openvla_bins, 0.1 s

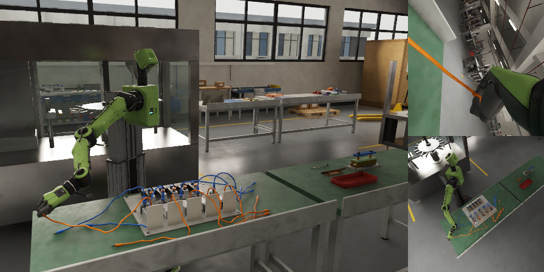R -667 328 1334, -69 72 6, -15 -6 -99, 0, tips 18 36 105, 18 57 107, 6 46 62, -10 44 55. Base. Camera 1629, 1 -97 -24

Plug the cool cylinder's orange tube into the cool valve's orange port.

131 113 119 123 128 131 0 128 128 128 128 128 128 128 128 128 128 128 128 128 128 128
